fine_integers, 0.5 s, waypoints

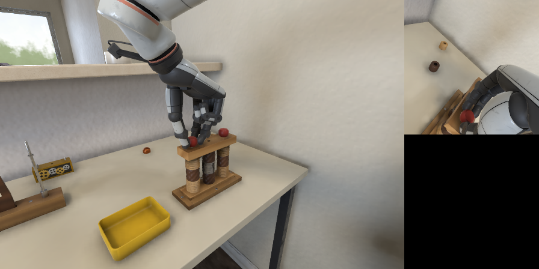R 547 7 179, -1 0 -100, 15 -99 -1, 19, tips 21 46 177, 34 88 179, 9 86 178, -14 57 86, -30 56 78. Base. Camera 186 276 360, 72 -60 -36, -65 -76 -1
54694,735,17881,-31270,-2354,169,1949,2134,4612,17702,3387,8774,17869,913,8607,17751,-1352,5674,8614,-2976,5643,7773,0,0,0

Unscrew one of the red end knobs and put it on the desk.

54668,523,18154,-27247,-15728,-56,508,2321,6534,17137,3201,7694,17556,894,7991,17514,-1464,5849,8034,-2997,5782,7417,3,-2,3
